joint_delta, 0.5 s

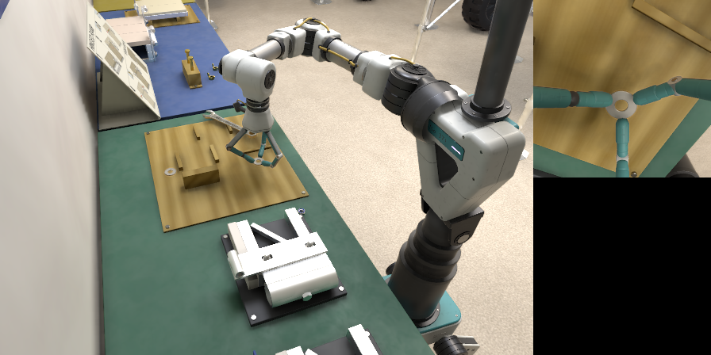R joints 106 77 -89 118 -87 95 42, 439 -311 17, 0 0 -100, -100 1 0, 26, tips 0 -18 166, 18 10 167, -17 10 167. Torso joints 210. Base. Camera 658 509 730, -21 -72 -66, -96 28 0

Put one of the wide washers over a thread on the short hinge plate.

R590355544494605581631485t500503499i495498499m505497498
